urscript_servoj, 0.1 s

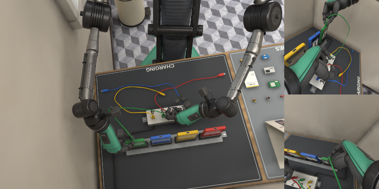R joints 52 12 -19 44 52 -65 5, 645 -130 186, -22 51 -84, 98 13 -18, 0, tips 15 36 124, 17 52 124, 6 45 62, -10 43 56, -22 42 51. L joints 42 18 -45 56 94 -67 -9, 483 3 138, -59 -55 -59, -77 62 19, 12, tips 17 -28 106, 17 -66 108, 6 -43 74, -10 -40 66, -22 -39 60. Torso joints 390. Base. Camera 771 2 1021, -34 -13 -93, -10 99 -10
servoj([0.9086, 0.2033, -0.3399, 0.7676, 0.9019, -1.1363, 0.0810]) # right
rq_move(255) # right
set_thumb([0.015, 0.036, 0.124]) # right
set_index([0.017, 0.052, 0.124]) # right
set_middle([0.006, 0.045, 0.062]) # right
set_ring([-0.010, 0.043, 0.056]) # right
set_little([-0.022, 0.042, 0.051]) # right
servoj([0.7373, 0.3125, -0.7870, 0.9762, 1.6424, -1.1680, -0.1509]) # left
rq_move(223) # left
set_thumb([0.017, -0.028, 0.106]) # left
set_index([0.017, -0.066, 0.108]) # left
set_middle([0.006, -0.043, 0.074]) # left
set_ring([-0.010, -0.040, 0.066]) # left
set_little([-0.022, -0.039, 0.060]) # left
set_torso([0.390])
set_base([0.000, 0.000, 0.0000])

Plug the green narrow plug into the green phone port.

servoj([0.9097, 0.2029, -0.3401, 0.7638, 0.9017, -1.1351, 0.0793]) # right
set_thumb([0.018, 0.061, 0.113]) # right
set_index([0.021, 0.031, 0.113]) # right
servoj([0.7377, 0.3115, -0.7871, 0.9739, 1.6425, -1.1679, -0.1521]) # left
rq_move(222) # left
set_thumb([0.017, -0.027, 0.106]) # left
set_index([0.017, -0.065, 0.107]) # left
